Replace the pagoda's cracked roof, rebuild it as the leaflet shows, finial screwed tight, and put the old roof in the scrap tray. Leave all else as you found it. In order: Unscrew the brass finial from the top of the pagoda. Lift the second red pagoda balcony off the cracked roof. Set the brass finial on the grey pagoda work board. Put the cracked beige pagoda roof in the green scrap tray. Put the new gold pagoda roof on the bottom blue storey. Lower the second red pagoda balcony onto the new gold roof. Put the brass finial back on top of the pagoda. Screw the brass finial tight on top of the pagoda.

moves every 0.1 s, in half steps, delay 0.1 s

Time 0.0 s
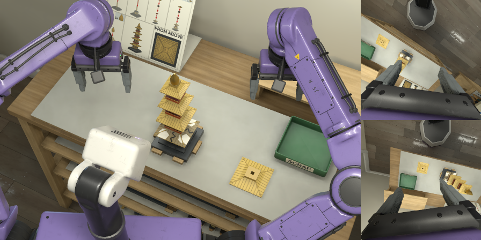C554 R551737438500600500400500506094e580719369 L453731441500600500400500506094e388703395

hold
B504500500
B513500500
B520500500
B517500500
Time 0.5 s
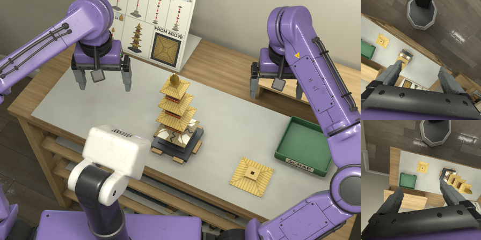C554 R551737441500600501400500506094e580719373 L453731444500600501400500506094e388703399

hold
hold
hold
R491496491502498500462 L506506480500496496486
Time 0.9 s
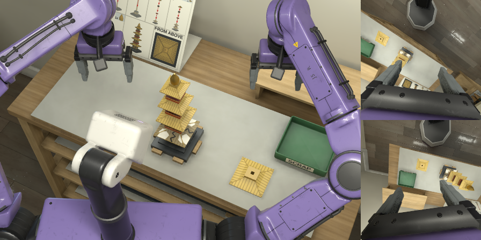C554 R551737445500600500400500506094e580719375 L453731448500600500400500506094e388703401

R483506513500496500500 L515524487495492492500
R465516533498492500500 L533554485489484483500
R448520542498488500500 L551576470484478475500
R428520546500484500500 L574600450481468462500e452532522
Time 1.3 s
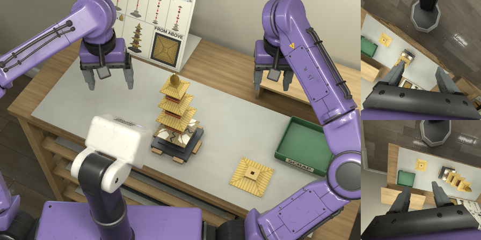C554 R547739448500600499400500502056e579718379 L458738445508600496400508498080e385704402

R416522549502482500500 L589612439478460454500e445540527
R407524554502480500500 L601618442476454446500e447546530
R404528562502480500500 L606616453477452444500e455546528
R404530564502478500500 L607610465477450442500e463544529
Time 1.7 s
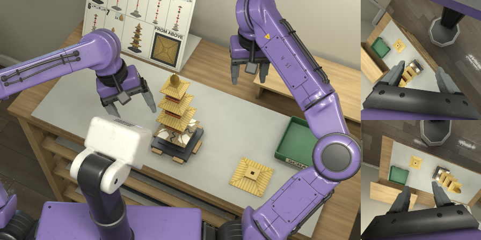C554 R533743457501600500400501491056e572717389 L473757435536593489409532472080e377711407

R406530564502478502500 L605600473477450442500
R407528560502478502500 L596590480477450442500
R405528560502480502500 L589582488477448444500
R405528560502480500500 L578578499477448444500
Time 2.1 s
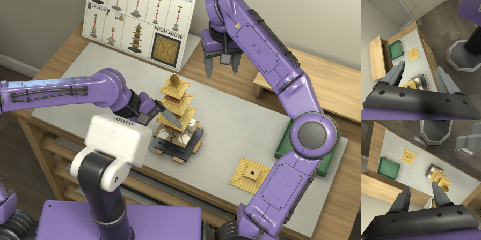C554 R517747468500600500402500479056e561718401 L490773431566575492435551443080e375716411

R404530562502480500500 L569576510475446446500
R406530562502478500500 L556574521475446446500
R409532560502478500500 L546572528474444450500
R417542553502478500500 L533572537476442452500
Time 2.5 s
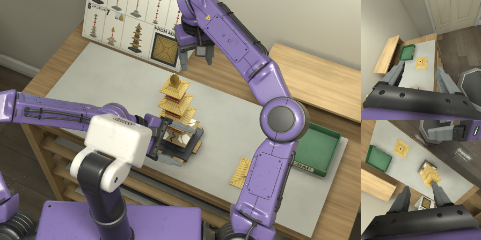C554 R502752478501600500405501467056e547720411 L501786433585552505472554421080e380720417

R430554544502478502500 L520576544476440454500e558538547
R451564532502478502500 L506580553478438454500
R470568522502482502500 L495582558480436456500
R485558513502486500500 L481584563480434456500
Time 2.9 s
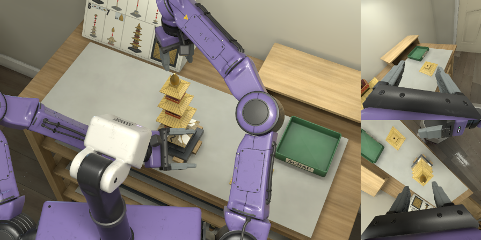C554 R492762484500600500410500456056e539725417 L503798441590531530514544411080e388729425

R494544505500490500500 L469586564481434458500
L454588564485434459500
L442588563487434459500
L431590558490434457500
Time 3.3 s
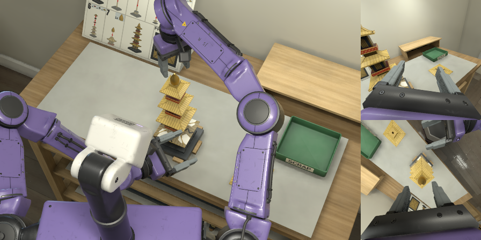C554 R491768485500600500412500452056e540728418 L497812452579515560555527421080e392749433

R500500498 L423590554492434457500
L420584543493438461500
L425574534497446466500
L440556523498460474500
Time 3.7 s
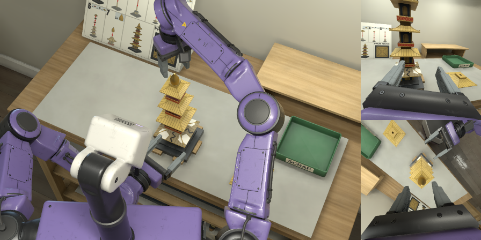C554 R491768485500600500412500452056e540728418 L485826460556503583583507444080e393770435

L459540515500472482500
R500500500 L477522506
hold
hold
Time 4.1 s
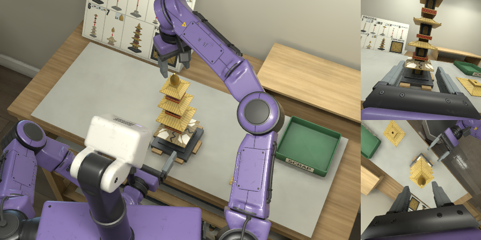C554 R491768485500600500412500452056e540728418 L480831462545499589589500455080e394777434

L500500500500498500500
hold
hold
hold
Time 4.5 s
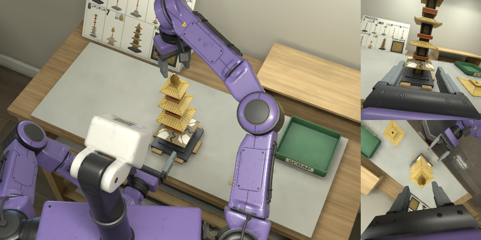C554 R491768485500600500412500452056e540728418 L480831462545499590590500455080e394778434

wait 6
L500498504
hold
hold
hold
hold
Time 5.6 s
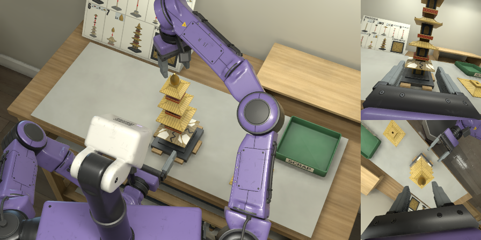C554 R491768485500600500412500452056e540728418 L480831462545499590590500455080e394777434

R498510498 L505498510
R498522496 L512498525
R498542496 L524496548
R498552498 L534496569498502500500
R500552498 L539496582
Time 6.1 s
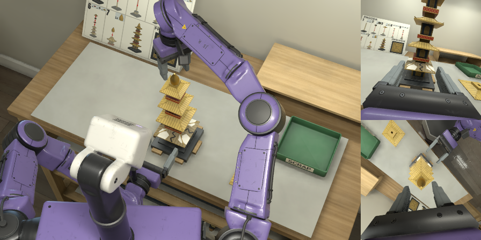C554 R491772485500600500412500452056e542730419 L482831467545499590590500455080e396777434

R500542498 L541496584
R500526498 L539498582
L538498577
L533500565
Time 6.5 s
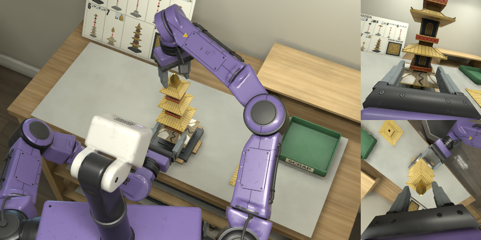C554 R491779484500600500412500452056e544732419 L489830481545499589589500455080e401776434

L524500548
L514500527
R500500500 L505500512
hold
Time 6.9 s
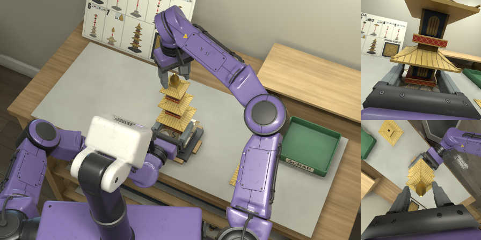C554 R491779484500600500412500452056e544732419 L493830489545500589589500455080e403777434

hold
hold
R500500500500500500460 L500500500500500500460
R500500500500500500460 L500500500500500500460
R500500500500500500460 L500500500500500500460
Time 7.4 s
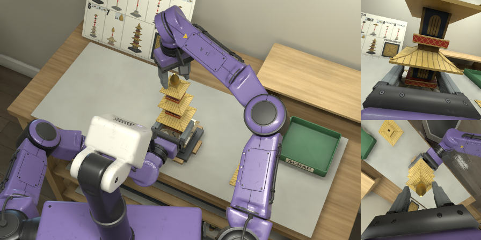C554 R491779484500600500412500452038e544732419 L493830489545500589589500455080e403777434

R500500500500500500475
hold
hold
L500500500500498500460
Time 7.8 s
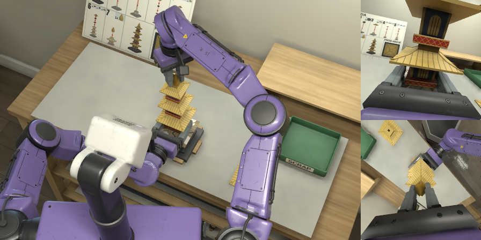C554 R491779484500600500412500452025e544732419 L493830489545500589589500455058e403777434

L500500500500500500490
L500500500500500500490
L500500500500500500490
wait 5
R500500500500456500500
R500500500500410500500
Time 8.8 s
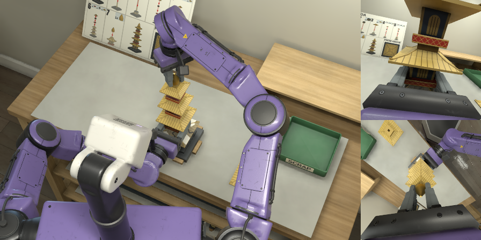C554 R491779484500600500414500449025e544732419 L493830489545500589589500455057e403777434

R500500500500372500500
R502500500500362500500
R502500500500360498500
R502500500500358498500
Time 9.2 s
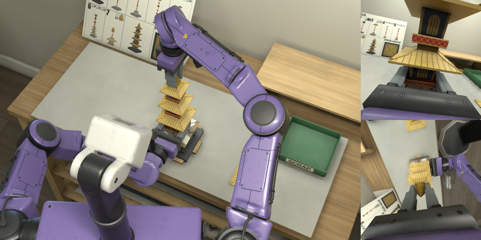C554 R491779484500600500472500404025e544732419 L493830489545500589589500455057e404777434

R502500500500358498500
R502500500500358500500
R502500502500360500500
R502500502500360500500
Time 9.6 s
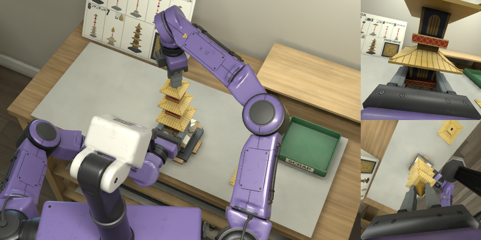C554 R491779484500600500550500414025e543731419 L493830489545500589589500455057e404777434

R502500502502360500500
R502500502502358500500
R502500502502358500500
R500500502502358500500
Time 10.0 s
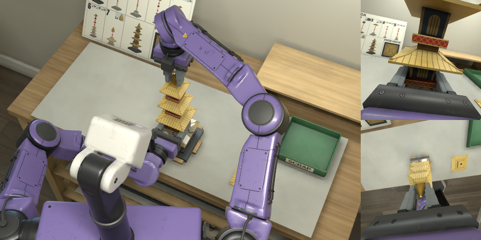C554 R491779484500600500597500477025e543730419 L493830489545500589589500455057e404777434

R500500502502360500500
R500500502502360500500
R500500502500360500500
R500500502500358500500
